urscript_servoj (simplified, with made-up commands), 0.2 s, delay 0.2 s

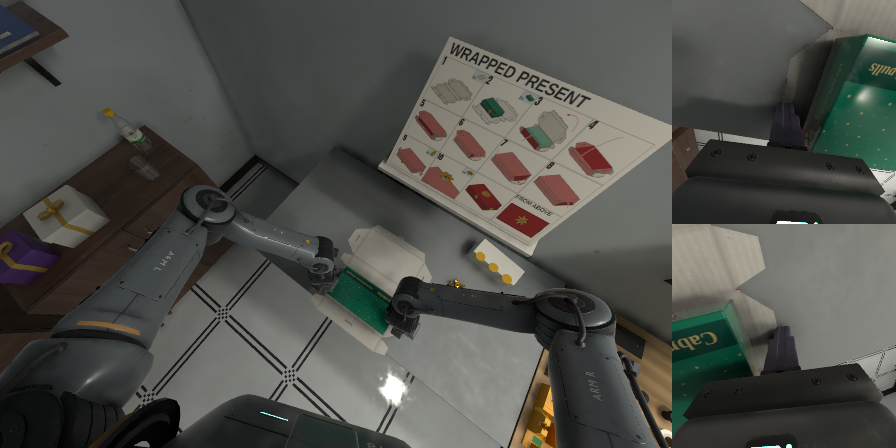R joints 60 28 -121 101 -66 -32 9, 247 -209 18, -9 -24 -97, -36 -90 26, 0. L joints 66 15 -123 90 -50 -23 -38, 330 85 13, 0 0 -100, -37 -93 0, 0. Torso joints 581. Base. Camera 216 14 890, 37 9 -92, 24 -97 0
right: servoj([1.0556, 0.4830, -2.1163, 1.7582, -1.1537, -0.5634, 0.1577])
right: rq_move(255)
left: servoj([1.1529, 0.2692, -2.1522, 1.5740, -0.8774, -0.4031, -0.6627])
left: rq_move(255)
set_torso([0.581])
set_base([0.000, 0.000, 0.0000])

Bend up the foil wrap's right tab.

right: servoj([1.0513, 0.4719, -2.1129, 1.7470, -1.1558, -0.5619, 0.1597])
right: rq_move(254)
left: servoj([1.1414, 0.2603, -2.1548, 1.5559, -0.8639, -0.4003, -0.6711])
set_base([0.000, 0.000, 0.0002])
